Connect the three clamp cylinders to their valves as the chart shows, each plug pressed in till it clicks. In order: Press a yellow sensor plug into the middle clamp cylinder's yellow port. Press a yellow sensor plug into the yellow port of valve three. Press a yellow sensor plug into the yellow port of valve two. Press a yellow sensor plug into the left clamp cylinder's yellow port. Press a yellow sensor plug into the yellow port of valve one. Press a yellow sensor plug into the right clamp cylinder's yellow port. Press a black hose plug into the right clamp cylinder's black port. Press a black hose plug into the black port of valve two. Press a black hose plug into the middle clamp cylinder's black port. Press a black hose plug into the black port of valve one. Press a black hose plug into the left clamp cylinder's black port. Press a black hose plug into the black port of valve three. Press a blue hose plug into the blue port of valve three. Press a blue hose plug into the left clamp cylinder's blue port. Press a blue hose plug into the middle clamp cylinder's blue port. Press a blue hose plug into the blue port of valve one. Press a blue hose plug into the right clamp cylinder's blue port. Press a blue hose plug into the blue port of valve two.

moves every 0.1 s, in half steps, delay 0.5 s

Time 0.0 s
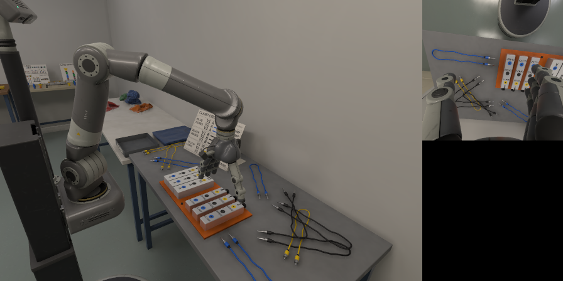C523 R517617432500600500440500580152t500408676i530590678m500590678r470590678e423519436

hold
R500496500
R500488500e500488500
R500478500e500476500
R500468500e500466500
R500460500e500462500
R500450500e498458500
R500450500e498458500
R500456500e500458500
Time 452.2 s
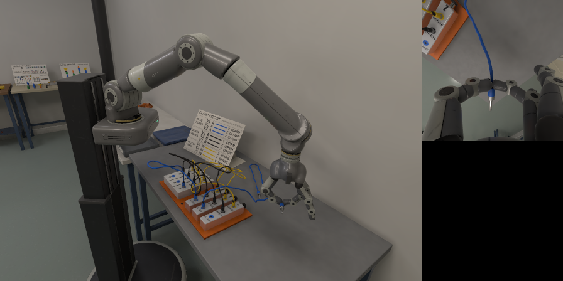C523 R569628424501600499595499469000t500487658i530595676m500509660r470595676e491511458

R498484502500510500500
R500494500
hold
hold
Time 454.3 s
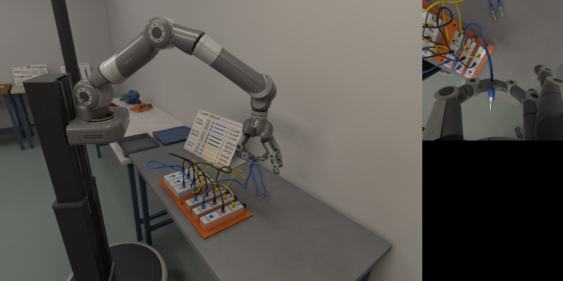C523 R546610466500600499590500457000t500487658i530595676m500509660r470595676e462499483

B442498559
B448498555
B455499547
B463499538
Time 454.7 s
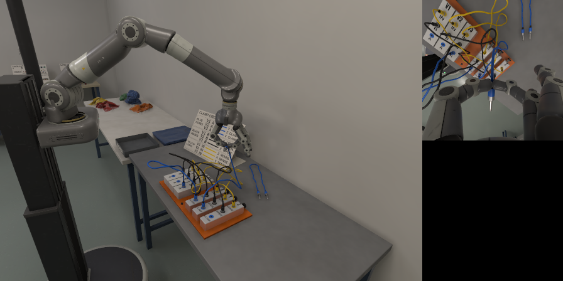C523 R517610497500600499598500479000t500487658i530595676m500509660r470595676e427499496

R504500497 B471500531
B481500521
R504502497 B491500511
R504508499
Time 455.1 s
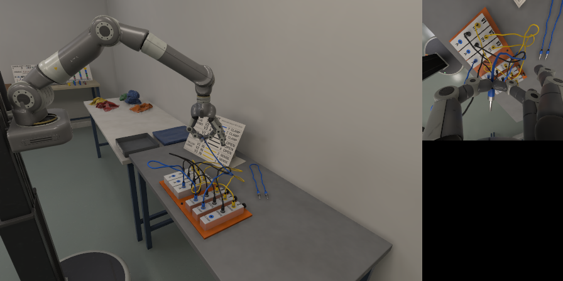C523 R494610513500600499600500493000t500487658i530595676m500509660r470595676e409499499

hold
hold
hold
hold
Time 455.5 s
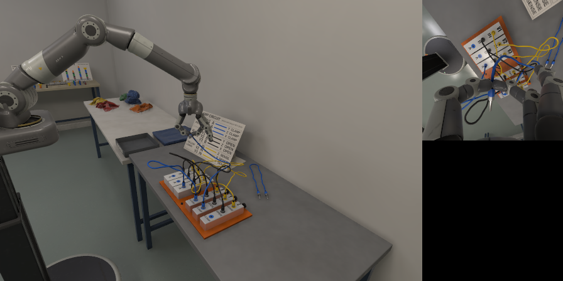C523 R482609520501600499600499501000t500487658i530595676m500509660r470595676e395499499

hold
hold
hold
hold
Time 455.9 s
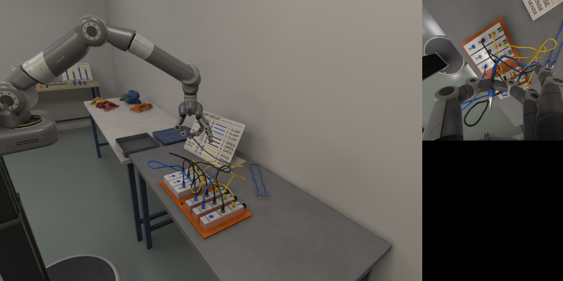C523 R482610520500600499600500501000t500487658i530595676m500509660r470595676e395499499

R492496503504510497500
R483498507510522496500
R471500509515534494500
R463504510519546491500
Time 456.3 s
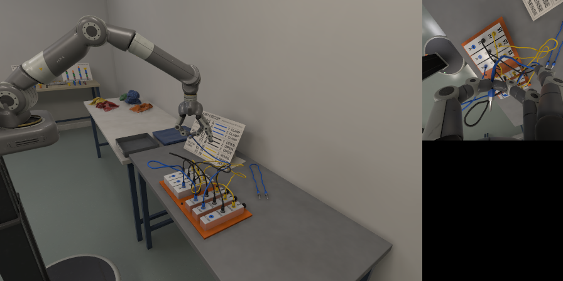C523 R482610520500600499600500501000t500487658i530595676m500509660r470595676e395499499

R456506513520556487500
R450506516524560484500
R448506518523560480500
R452508518522560476500
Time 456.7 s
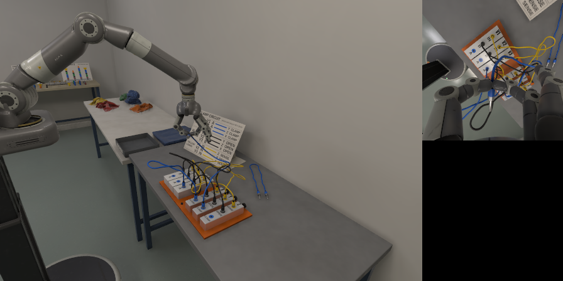C523 R480610521502600504599498490000t500487658i530595676m500509660r470595676e393496499

R456512519520554474500
R460516519518548473500
R462518516516542473500
R464520516512538472500
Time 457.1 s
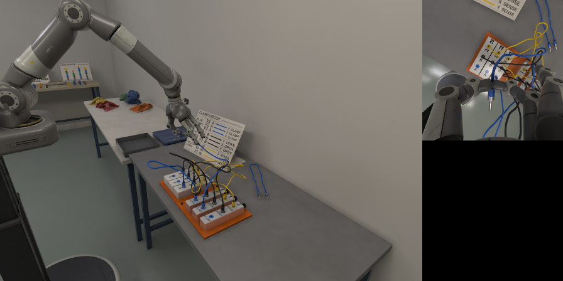C523 R470612525518597516585493448000t500487658i530595676m500509660r470595676e383486497

R466524514510534472500
R466528514508528472500
R467532511507524470500
R469534511509520470500
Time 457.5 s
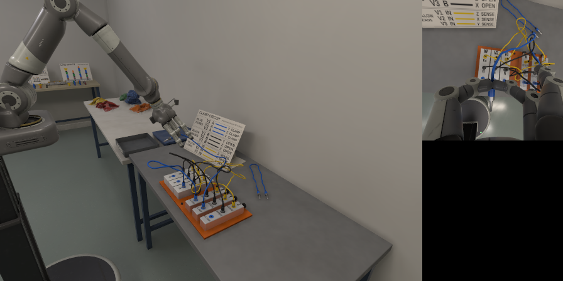C523 R462615529543589517556489418000t500487658i530595676m500509660r470595676e372477498

R474534514509514470500
R476536516511510470500
R478542514513508469500
R484546511513506469500
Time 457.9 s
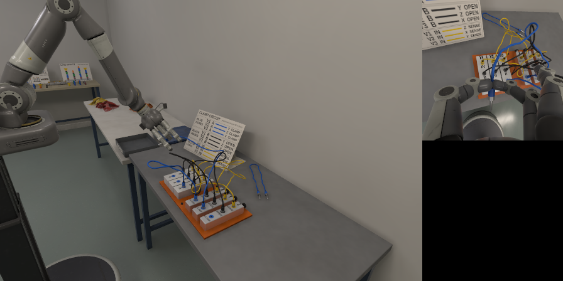C523 R454620531564576510531486406000t500487658i530595676m500509660r470595676e371478503

R491550506513502468500
R498556500513500468500
R507562495513500468500
R518566489511498468500
